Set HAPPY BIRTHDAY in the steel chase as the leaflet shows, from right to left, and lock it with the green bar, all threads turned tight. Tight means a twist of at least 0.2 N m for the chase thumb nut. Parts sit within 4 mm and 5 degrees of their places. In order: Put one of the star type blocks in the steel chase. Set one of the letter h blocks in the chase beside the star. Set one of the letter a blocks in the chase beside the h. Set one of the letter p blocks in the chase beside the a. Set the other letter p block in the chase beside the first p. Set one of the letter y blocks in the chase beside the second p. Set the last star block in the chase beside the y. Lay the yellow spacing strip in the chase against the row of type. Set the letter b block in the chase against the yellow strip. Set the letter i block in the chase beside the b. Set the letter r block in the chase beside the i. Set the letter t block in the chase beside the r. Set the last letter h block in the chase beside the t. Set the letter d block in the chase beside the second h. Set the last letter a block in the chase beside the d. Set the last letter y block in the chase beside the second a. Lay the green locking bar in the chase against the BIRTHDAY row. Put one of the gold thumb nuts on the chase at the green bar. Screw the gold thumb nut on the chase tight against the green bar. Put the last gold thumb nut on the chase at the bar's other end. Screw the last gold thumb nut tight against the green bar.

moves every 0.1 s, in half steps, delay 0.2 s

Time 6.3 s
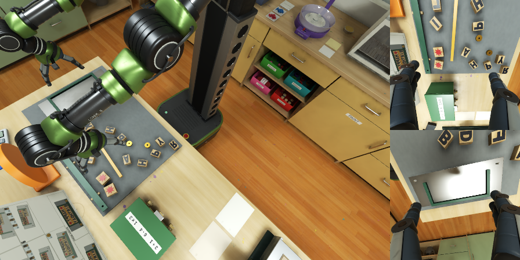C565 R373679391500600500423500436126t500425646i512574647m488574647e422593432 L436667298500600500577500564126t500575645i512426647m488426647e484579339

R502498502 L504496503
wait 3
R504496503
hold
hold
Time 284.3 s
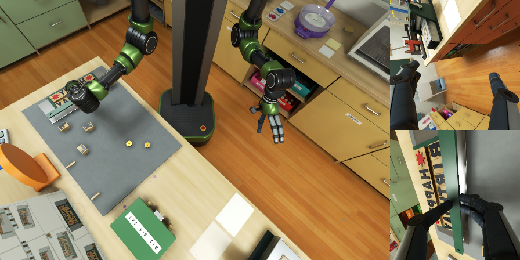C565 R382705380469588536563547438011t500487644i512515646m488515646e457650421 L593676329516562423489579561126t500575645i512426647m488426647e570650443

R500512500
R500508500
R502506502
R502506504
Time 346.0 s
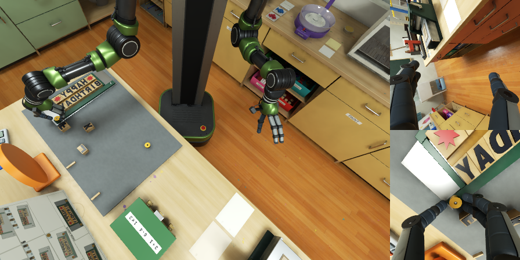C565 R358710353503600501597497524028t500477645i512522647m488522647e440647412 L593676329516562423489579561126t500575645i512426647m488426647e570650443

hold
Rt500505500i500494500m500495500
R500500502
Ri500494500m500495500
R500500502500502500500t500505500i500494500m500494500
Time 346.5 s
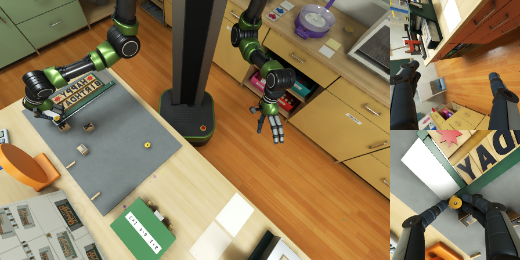C565 R358710353503600501597497525024t500479645i512520647m488520647e440647412 L593676329516562423489579561126t500575645i512426647m488426647e570650443

R502498502500508502500t500500501i500494500m500494500
R502498502500520502500t500501500i500498499m500498499
R502500504500554500500t500504498i500497498m500496498
R501500504500588498500t500509496i500495497m500495497
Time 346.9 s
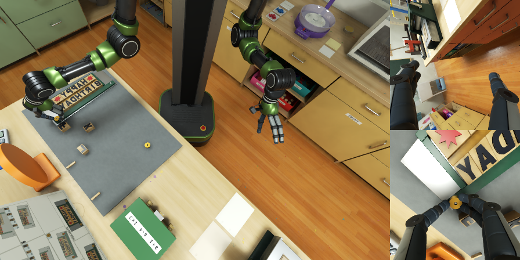C565 R358710353503600501597497523017t500481646i512515648m488516648e440647412 L593676329516562423489579561126t500575645i512426647m488426647e570650443

R501498504500614500500t500510496m500494498
R501498504500622500500i500495498
R501498504500626502500m500493498
R501498504500626500500
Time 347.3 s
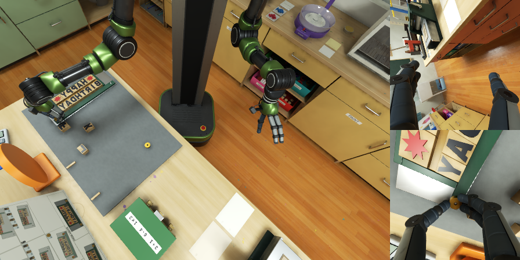C565 R358710354503600499598496481015t500482645i512513646m488516646e438645408 L593676329516562423489579561126t500575645i512426647m488426647e570650443

R502498502502626500500t500507498
R502498502502626500500
R500498502502626498500
R500498502500626498500
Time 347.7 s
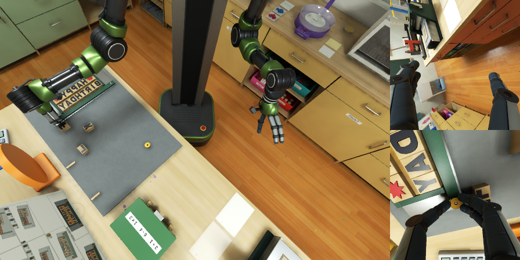C565 R358710354501600497551497414015t500483645i512514646m488516647e430640400 L593676329516562423489579561126t500575645i512426647m488426647e570650443

R500498502500624498500
R500498502500618498500
R501498504500584498500t500503499i500497500m500495498
hold
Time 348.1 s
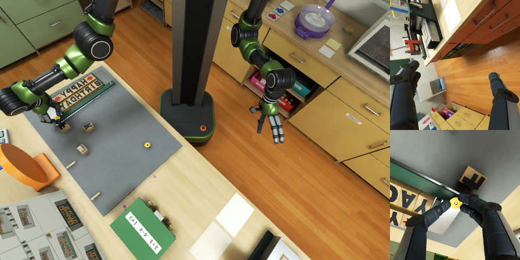C565 R359710354499600497479497402014t500483645i512514646m488516647e420633393 L593676329516562423489579561126t500575645i512426647m488426647e570650443

R497500504500516500500
Ri500498499m500492497
hold
hold
